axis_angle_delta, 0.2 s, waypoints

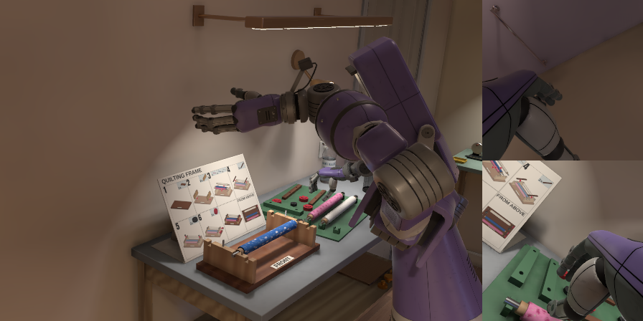R 389 -495 122, 36 -6 -93, 92 -15 36, 38, tips 15 20 125, 22 73 126, 4 73 126, -13 74 121. L 407 301 589, 96 -27 0, -26 -93 28, 96, tips 15 12 123, 21 -106 124, 4 -106 125, -13 -107 122. Base. Camera -84 1256 805, 39 -87 -30, -90 -42 4

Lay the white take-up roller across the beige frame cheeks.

right position: -2.9 -6.1 -1.8; rotation: -0.07 0.75 0.66 0.7; gripper: 3.8; thumb: 0.0 0.0 0.0; ring: 0.0 0.0 0.0
left position: 0.0 0.0 0.0; rotation: 0.04 0.25 0.97 0.1
base: 0.0 0.0 0.0
